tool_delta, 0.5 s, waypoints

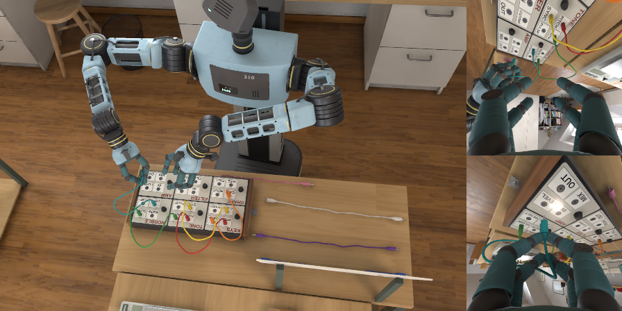R -397 1247 612, 36 75 -56, 84 0 54, 1, tips 19 -8 131, 19 10 131, -19 6 130, -19 -5 131. L -263 1129 553, -59 77 -23, 35 -1 -94, 36, tips 19 26 131, 19 -26 131, -19 -26 131, -19 26 131. Base. Camera 1383, -7 87 48, 100 8 0

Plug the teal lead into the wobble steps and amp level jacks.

R513500513500500500499t500509496i500487494m500489495r500511494 L591571421505499505501t500500500i500499500m500500500r500500500 B500500500
